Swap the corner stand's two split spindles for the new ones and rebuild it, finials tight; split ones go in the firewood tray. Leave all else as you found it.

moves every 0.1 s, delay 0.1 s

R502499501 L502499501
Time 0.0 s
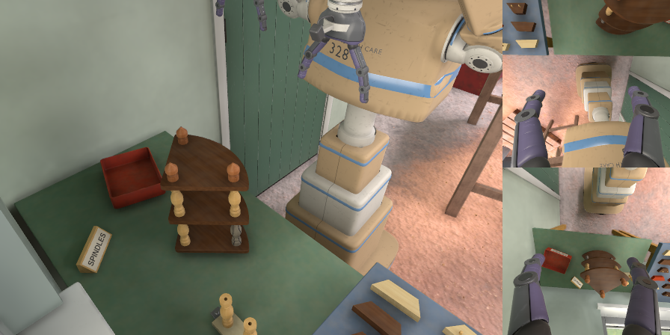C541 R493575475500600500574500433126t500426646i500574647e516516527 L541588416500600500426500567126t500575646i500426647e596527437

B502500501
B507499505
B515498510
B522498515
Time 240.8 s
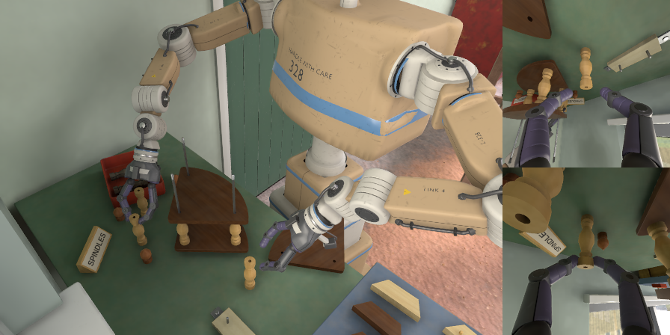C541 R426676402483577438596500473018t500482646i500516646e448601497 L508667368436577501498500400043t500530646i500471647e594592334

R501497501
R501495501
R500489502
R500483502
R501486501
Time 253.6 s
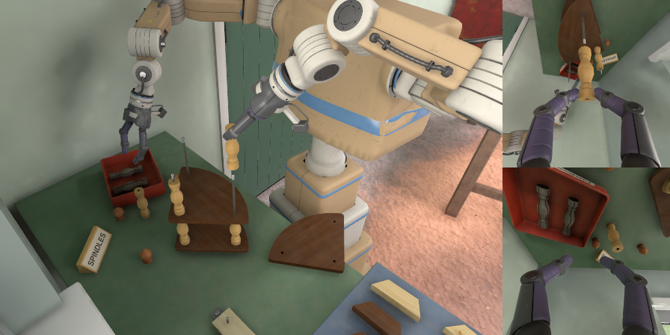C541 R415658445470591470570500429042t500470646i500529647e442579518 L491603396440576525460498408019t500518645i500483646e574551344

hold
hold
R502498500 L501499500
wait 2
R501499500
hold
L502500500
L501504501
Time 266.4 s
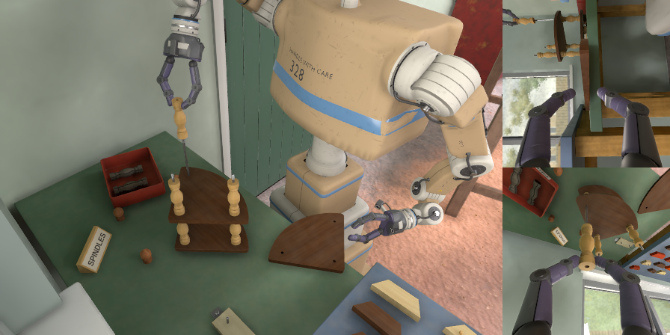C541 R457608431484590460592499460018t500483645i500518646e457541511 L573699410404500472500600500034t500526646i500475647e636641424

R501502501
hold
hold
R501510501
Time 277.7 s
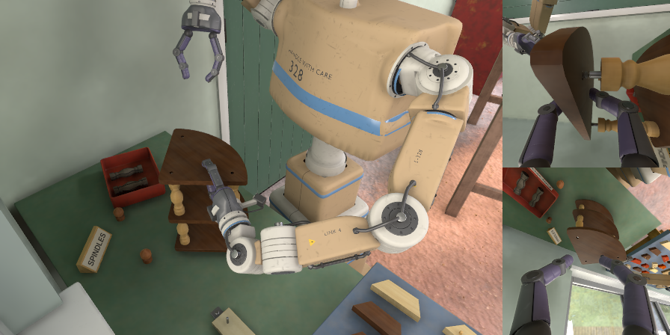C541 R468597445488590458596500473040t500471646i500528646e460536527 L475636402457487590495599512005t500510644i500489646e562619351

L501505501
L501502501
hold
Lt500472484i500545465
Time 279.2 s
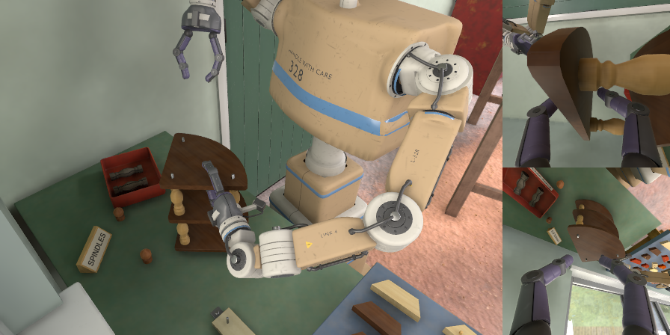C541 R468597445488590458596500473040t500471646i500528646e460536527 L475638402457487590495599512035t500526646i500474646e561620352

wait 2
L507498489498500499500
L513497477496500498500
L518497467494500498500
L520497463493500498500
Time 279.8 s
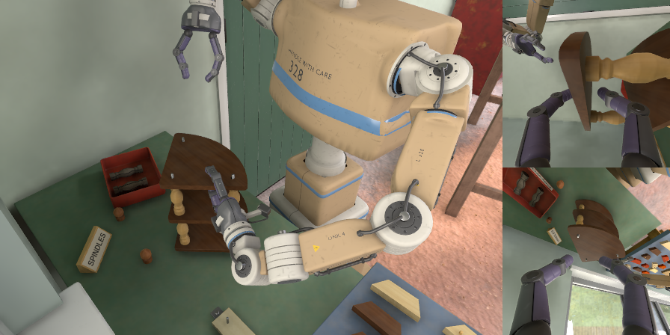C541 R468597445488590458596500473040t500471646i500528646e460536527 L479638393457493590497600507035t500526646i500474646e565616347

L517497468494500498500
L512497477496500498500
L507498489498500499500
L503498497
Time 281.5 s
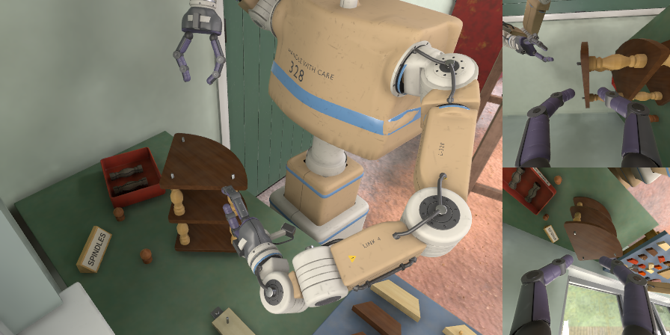C541 R471597439491590457598500480040t500471646i500528646e455536518 L491637378450500587500600500035t500526646i500474646e581610345

B495499558
B496499549
B497500536
B499500518
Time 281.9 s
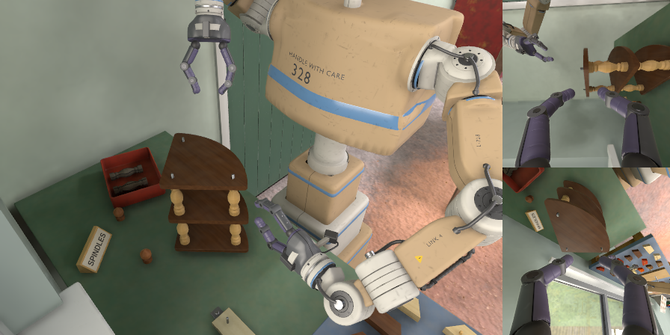C541 R478597427498590456600500496040t500471646i500528646e450536503 L508637369437500577500600500035t500526646i500474646e600610351

B502499513
B505499524
B508498542
B511498554
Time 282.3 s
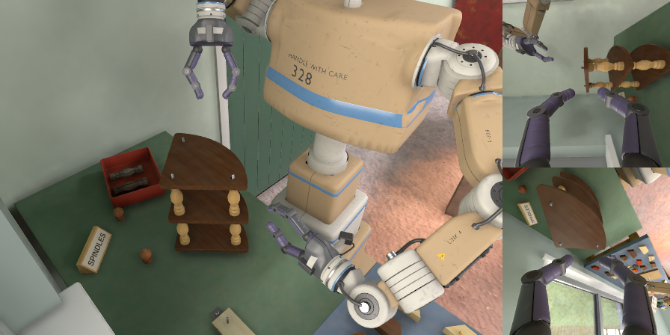C541 R480597419502590456600500505040t500471646i500528646e447536494 L515637365430500572500600500035t500526646i500474646e607610354

B512498559
B511498556
B508498543
B505499526
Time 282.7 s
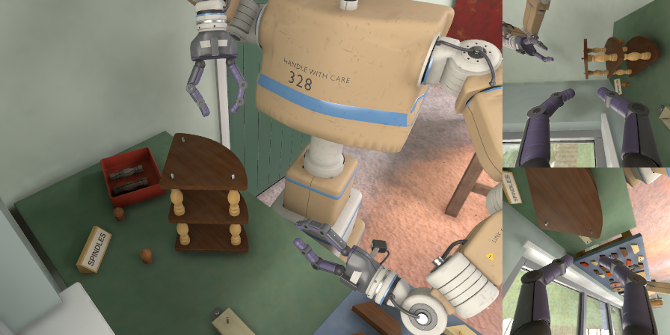C541 R485598405508590457598500519040t500471646i500528646e441536472 L528638356421500561500600500035t500526646i500474646e622610359

hold
hold
hold
hold
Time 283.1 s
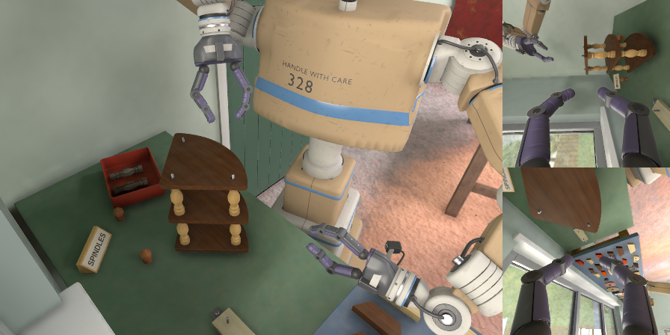C541 R487597403510590457598500522040t500471646i500528646e440536470 L531637355419500559500600500035t500526646i500474646e623610360

hold
hold
hold
R493504508500495503500 L496502513500498500500
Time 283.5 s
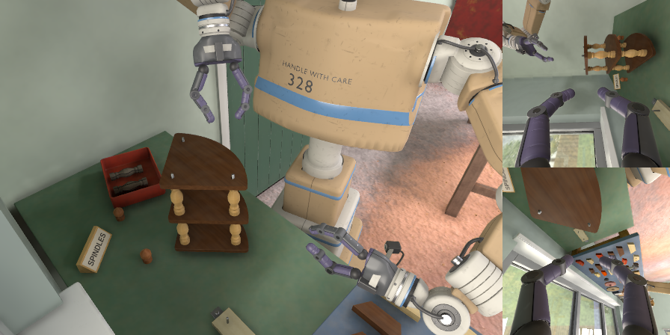C541 R487597402510590457598500522040t500471646i500528646e440536470 L530637355419500559500600500035t500526646i500474646e623610360

R485511516501489505500 L491507526500495500500
R475518525502483508500 L486511541500492500500
R468522530503478511500 L482513550499489500500
R464525534504475512500 L479515555499488500500
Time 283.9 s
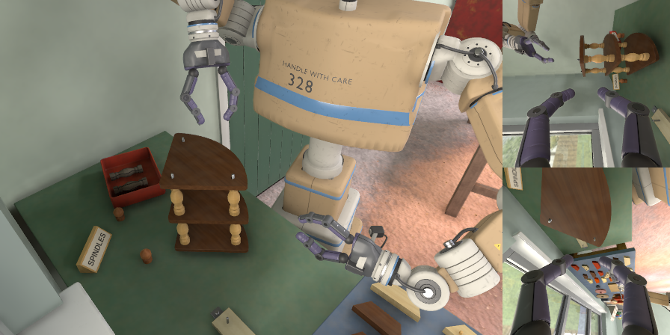C541 R477605411509592462589510544040t500471646i500528646e433542478 L524642370413500550500600500035t500526646i500474646e632622368

R462527535504473512500e482519532 L479516557500487500500
R462528536504472511500e486518535 L478517558501487501500
R463527536504472511500e488518534 L478518557500487501500
R462527536504472511500e490522531 L475522555500487500500
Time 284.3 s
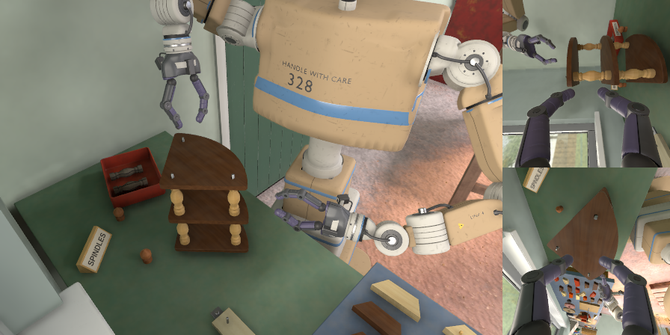C541 R460617426508595470562519576040t500471646i500528646e426551493 L515650393406500533500600500035t500526646i500474646e635636381

R462528535505471510500e491524529 L473526553500487500500
R464530534505471510500e494523526 L473528548500487500500
R467531533505470510500e494524523 L475527541500488500500
R472536531505469509500e495527517 L480522531500491500500
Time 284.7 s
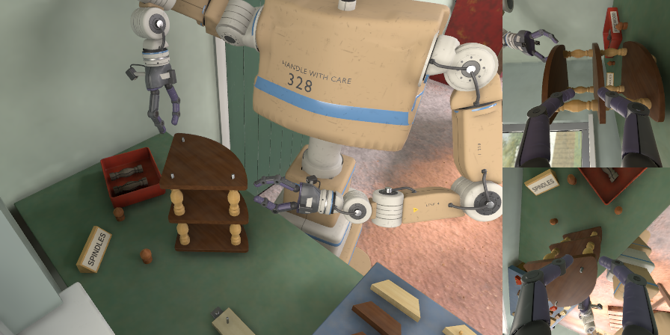C541 R443633443506598480516519597040t500471646i500528646e422562506 L501663414401500514500600500035t500526646i500474646e627650399

R478543528506468508500e495526511 L487515522500494500500
R486547523506468508500e495523504 L494507511
R494551519505468507500e496519499
R501555515505469506500e495516491
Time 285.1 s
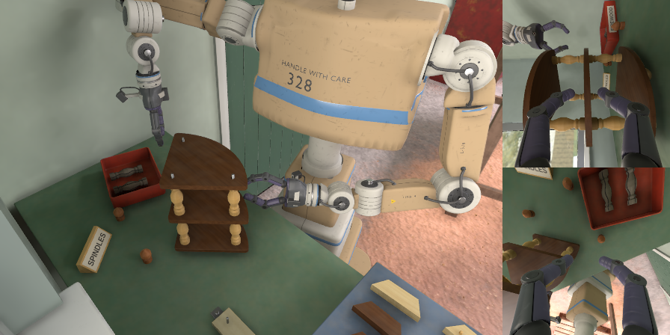C541 R437652452504599489473511596040t500471646i500528646e420573508 L499666418401500511500600500035t500526646i500474646e623653406

R505554512505471505500e494516484
R507553511505471504500e494519480
R507548509504474503500e495522480
R506536507503481502500e497519485
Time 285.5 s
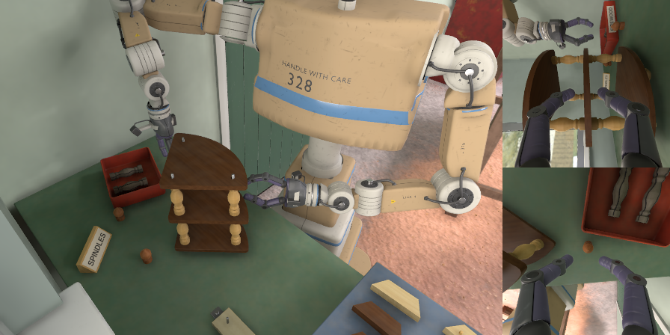C541 R439675457501600498437502577040t500471646i500528646e418580500 L499666418401500511500600500035t500526646i500474646e623653406

R505523505502487501500e499513490 Le499499497
R503510502
hold
hold
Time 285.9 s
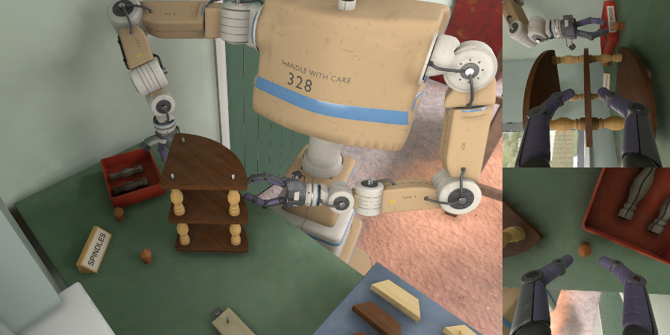C541 R440682458500600500428500570040t500471646i500528646e418584497 L499666418401500511500600500035t500526646i500474646e623653405

hold
hold
R502498500
R503498499 L502499499
hold
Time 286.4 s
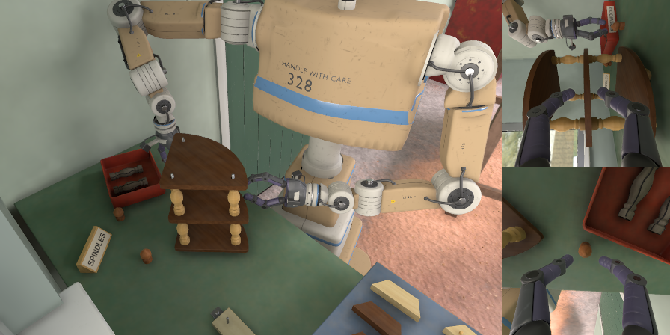C541 R440681457500600500428500570040t500471646i500528646e418584497 L499666417401500511500600500035t500526646i500474646e623653405

hold
R501498500
hold
R501499500 L499499501t500496500i500504500
R501506501 L489499502t500492498i500511497
R502513501e500509497 L477499503t500496500i500504500
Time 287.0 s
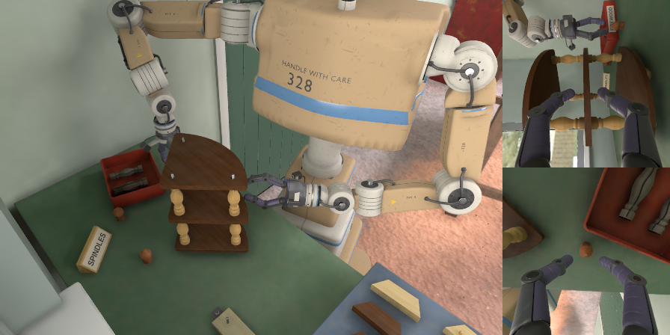C541 R440683457500600500428500570040t500471646i500528646e418584497 L497666418401500511500600500028t500522646i500478646e621653405

R501516501e501512496 L471499503t500491497i500513496
R501516500 L471499503t500482493i500525489
R502515500 L475499503t500502501i500497501
R502512501 L480499503t500508503i500490504
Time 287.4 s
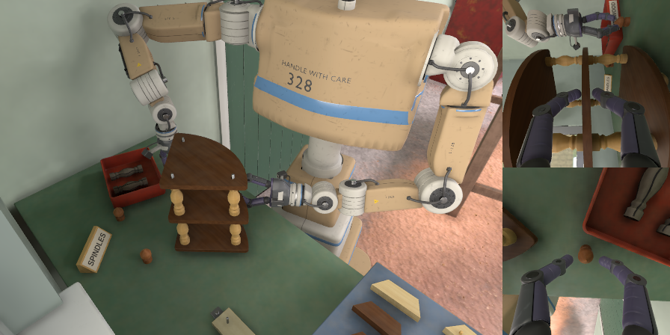C541 R440689457500600500428500570040t500471646i500528646e418588495 L486666419401499511499600500007t500513643i500489642e610654407

R501506501 L487499502t500511504i500488505
Lt500505501i500493502
Lt500501500i500499500
hold
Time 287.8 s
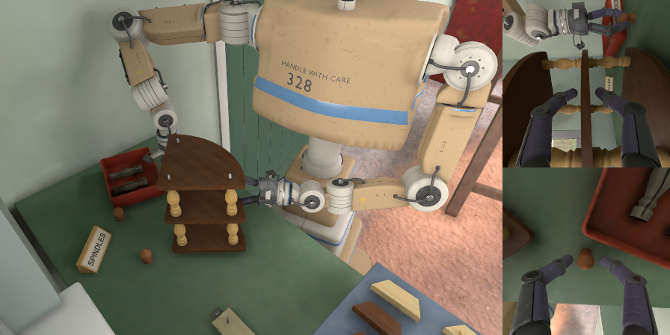C541 R440692457500600500428500570040t500471646i500528646e418589494 L481667419401500511500600500028t500523646i500478647e606653407

R501499500 Lt500499500
hold
Rt500505500i500495500 Lt500495500i500505500
hold
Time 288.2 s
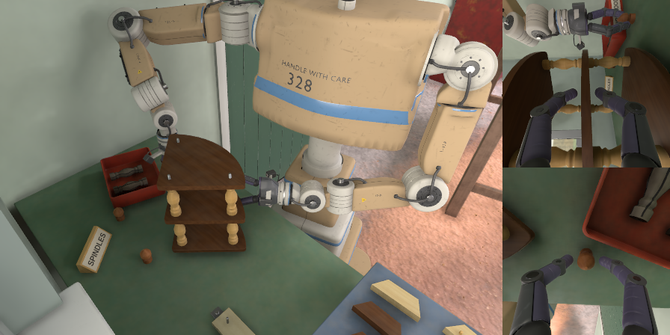C541 R440692457500600500428500570039t500472646i500527646e418589494 L481667419401500511500600500025t500521646i500479646e606653407

Rt500505500 Lt500495500i500505500
Rt500505500i500495500 Lt500495500i500505500
Rt500505500i500495500 Lt500495500i500505500
Rt500505500 Lt500495500i500505500
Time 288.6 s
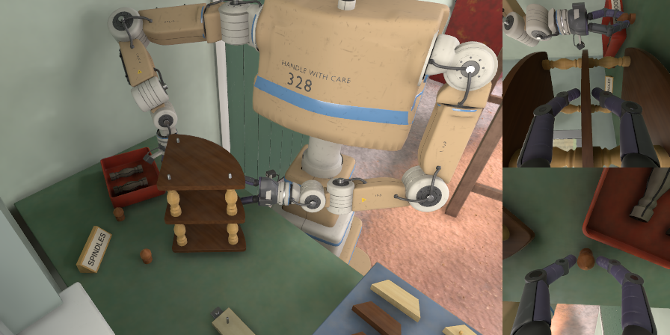C541 R440692457500600500428500570027t500478646i500522646e418589494 L481667419401500511500600500014t500515646i500485647e606653407

Rt500505500i500495500 Lt500495500i500505500
Rt500506498i500490497 Lt500499499i500502499
Rt500513495i500479492 Lt500493497i500512495
Rt500519491i500471486 Lt500486493i500522489
Lt500481490i500527485
Rt500520492i500471487
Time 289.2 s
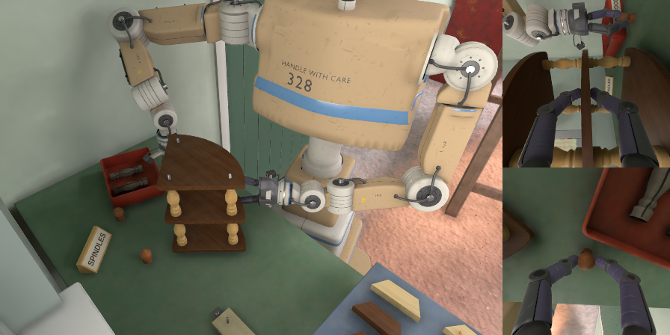C541 R440692457500600500428500570021t500482646i500519646e418589494 L481667419401500511500600500007t500512646i500488646e606653407

Rt500519492 Lt500481491i500527486
Lt500482491
R502497500
R501496500
R501491500
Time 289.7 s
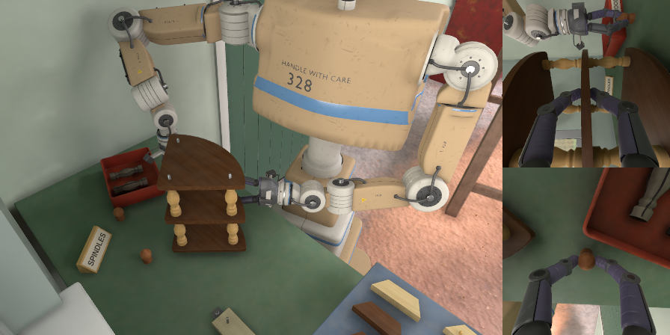C541 R440692457500600500428500570021t500482646i500519646e418589494 L481667419401500511500600500006t500511645i500489646e606653407

R501485501
R502485501
R502491501
hold
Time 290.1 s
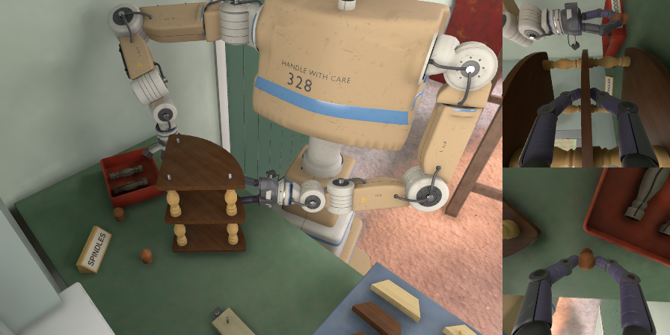C541 R440687458500600500428500570021t500482646i500519646e418587496 L481667419401500511500600500006t500511645i500489646e606653407

hold
hold
R503487498500496500500
R505474497500492500500
R509460494500485500500
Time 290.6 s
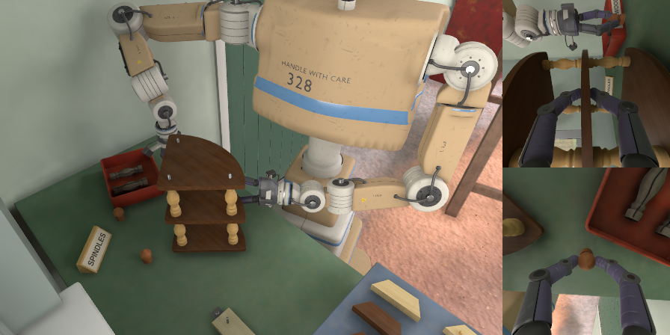C541 R441682457500600500425500566020t500482646i500519646e418586497 L481667419401500511500600500006t500511645i500489646e606653407

R513450492500479500500
R514443491500475501500e502469490
R515441490501474501500e503457487
R515440490501473500500e508451489
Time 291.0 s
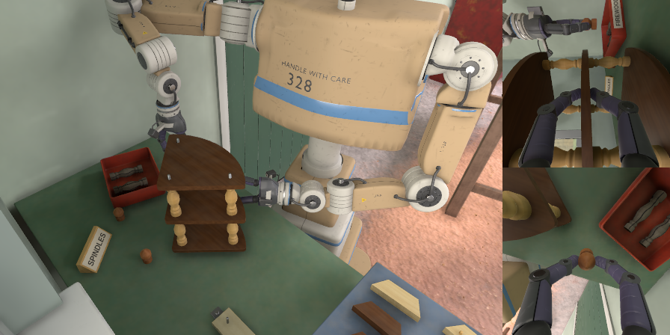C541 R446659453499600499407500536020t500482646i500519646e419573494 L481667419401500511500600500006t500511645i500489646e606654407

R515441490501474499500e513449494
R515440491501474499500e517450498
R516439490501473500500e518456498
R516442484501473500500e521458494
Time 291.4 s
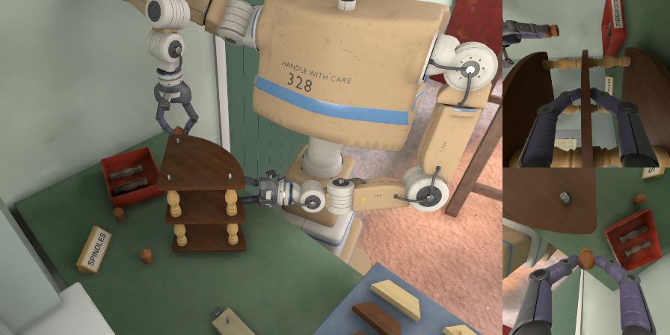C541 R452634449499600499400499498020t500482646i500519646e425552493 L481667419401500511500600500006t500511645i500489646e606653407

R514449477501474499500e523461489
R511457468501475499500e523466480
R509465463500477499500
R507477468500483500500
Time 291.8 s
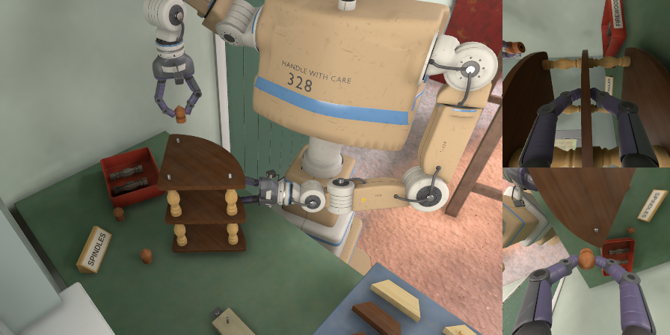C541 R456616436500600500407500463020t500482646i500519646e435538486 L481667419401500511500600500006t500511645i500489646e606653407

R505487479500488500500
R503498490499494500500
R502505497499498500500
R501504500
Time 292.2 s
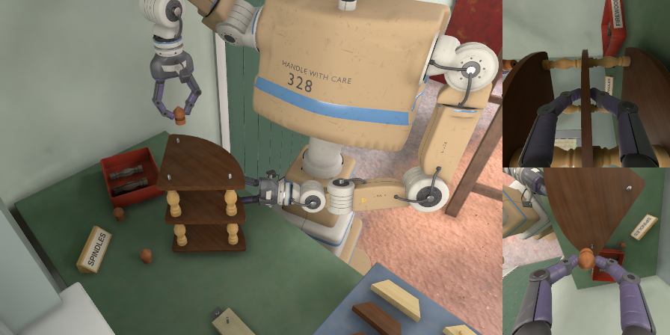C541 R457615430500600500412500453020t500482646i500519646e437536480 L481667419401500511500600500006t500511645i500489646e606653407

R501501501
hold
hold
R496497499
R490496497
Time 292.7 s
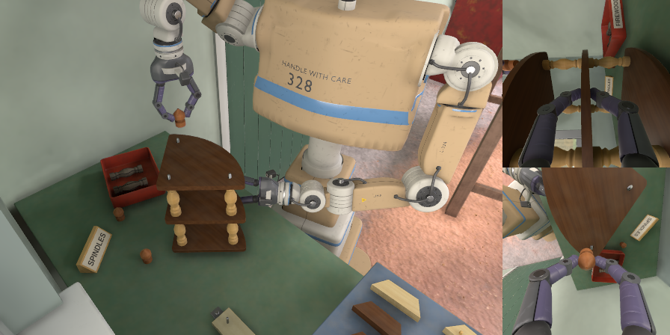C541 R457615430500600500412500453020t500482646i500519646e437537480 L481667419401500511500600500006t500511645i500489646e606653407

R492497498
hold
R502498500
hold
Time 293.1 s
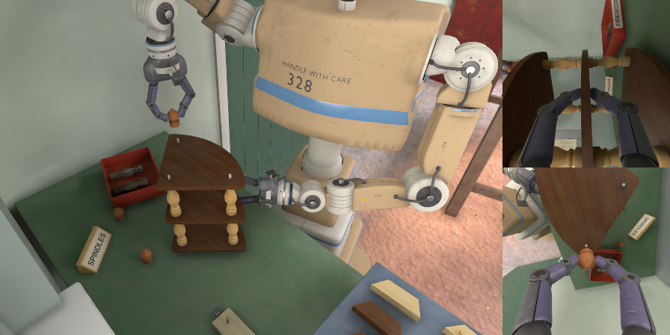C541 R454615429500600500412500453020t500482646i500519646e436537480 L481667419401500511500600500006t500511645i500489646e606653407

hold
hold
R502507501
R502515501
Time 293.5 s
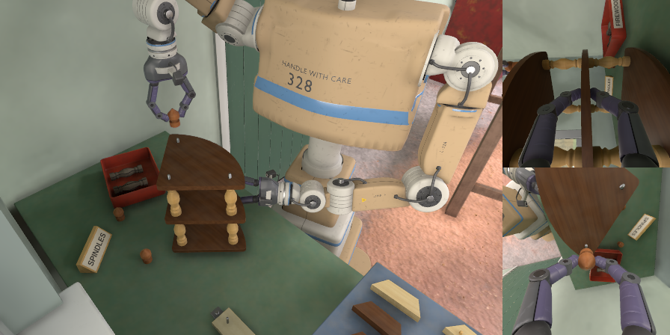C541 R454617429500600500412500453020t500482646i500519646e436537480 L481667419401500511500600500006t500511645i500489646e606653407

R501518501
R501517501
R502512500
R502507501
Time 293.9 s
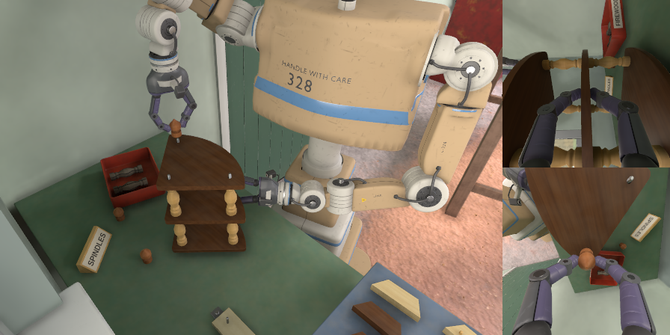C541 R454623429500600500412500453020t500482646i500519646e434541478 L481667419401500511500600500006t500511645i500489646e606653407

R502505501
R502504501
hold
R501499500
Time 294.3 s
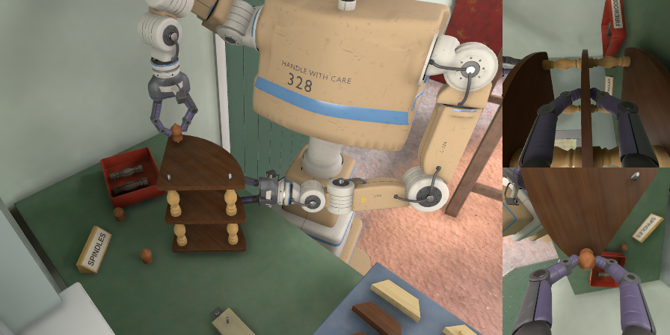C541 R454625429500600500412500453020t500482646i500519646e433542478 L481667419401500511500600500006t500511645i500489646e606653407

hold
hold
R502498501500504500500
R501499500500523500500
R501500500500544500500
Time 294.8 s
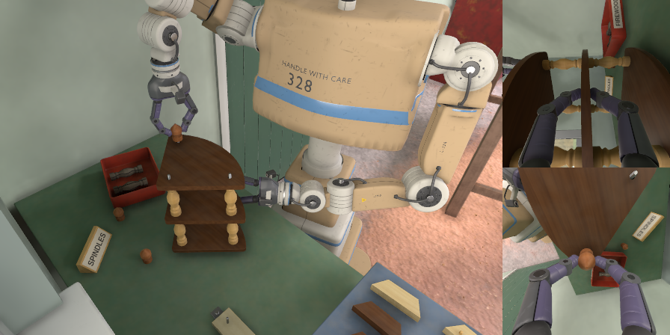C541 R454625429500600500406500466020t500482646i500519646e433542478 L481667419401500511500600500006t500511645i500489646e606653407

R501500500500554501500
R502499500500556501500
R502499500500557500500
R501500501500557500500
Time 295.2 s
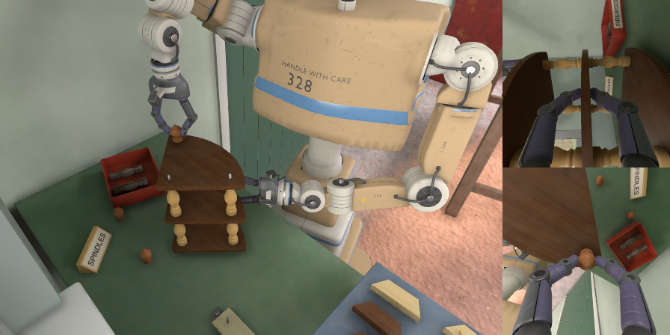C541 R454626429500600500416500555020t500482646i500519646e432544477 L481667419401500511500600500006t500511645i500489646e606653407

R501499501500557500500
R501499501500556500500
R501500500500557500500
R501500500501557500500
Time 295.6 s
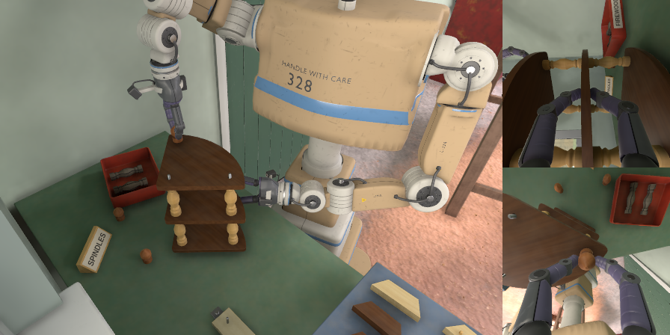C541 R454626429500600500474500597020t500482646i500519646e430547476 L481667419401500511500600500006t500511645i500489646e606653407

R502500501501556500500
R502500501500556501500
R501499501500557501500
R501499501500557500500
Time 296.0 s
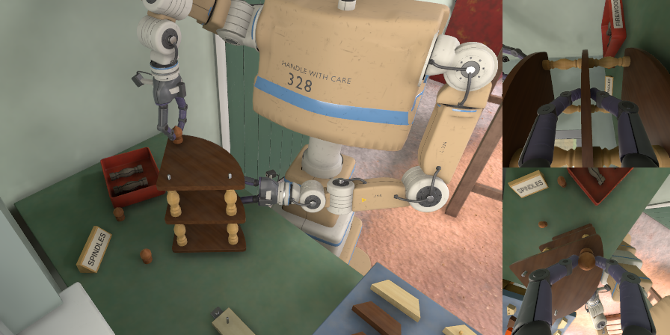C541 R454627430500600500562500578021t500482646i500519646e429549476 L481667419401500511500600500006t500511645i500489646e606653407

R502499500500557500500
R502500501500556500500
R502500501500556500500
R502500501501556500500
